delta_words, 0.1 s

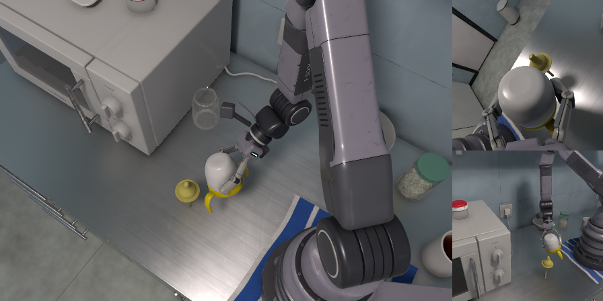R 4 727 334, -65 62 -44, -26 36 89, 67. Camera 874, 2 88 47, 100 -2 0

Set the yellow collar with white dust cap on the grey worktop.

R right 28 down 47 away 2 tipnear 7 cw 4 tipright 11 close 6
